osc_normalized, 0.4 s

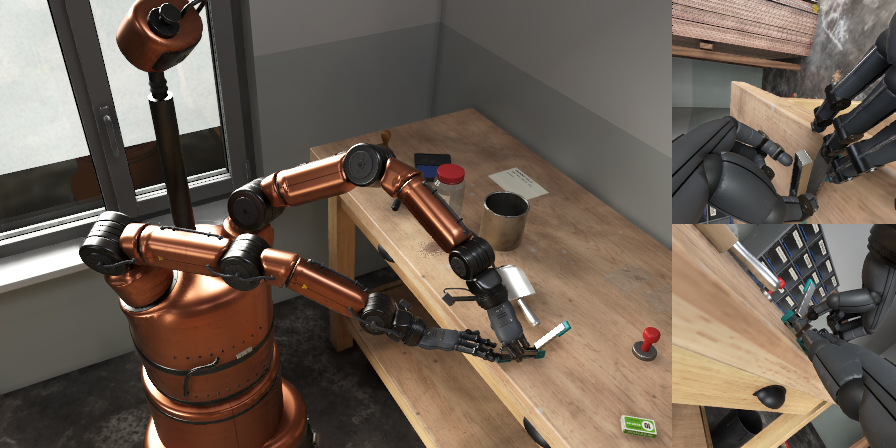R 544 442 839, 32 41 -86, 60 61 52, 22, tips 47 87 63, 23 120 81, 4 123 92, -15 121 82. L 614 514 908, 11 46 -88, -97 26 1, 19, tips 13 -17 104, 13 -62 105, 5 -36 62, -8 -34 55. Camera 1251 -197 1922, -71 34 -61, 43 90 0

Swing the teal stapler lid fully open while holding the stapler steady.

[0.000, 0.000, 0.000, 0.000, 0.000, 0.000, 0.49, 0.000, 0.000, 0.000, 0.000, 0.000, 0.000, 0.001, 0.034, -0.029, 0.000, 0.000, 0.000, 0.001, 0.006, -0.005, 0.000, 0.000, -0.007, 0.66, -0.001, -0.024, 0.000, 0.000, 0.028, 0.000, 0.000, 0.000, 0.000, 0.000, 0.000, 0.000]
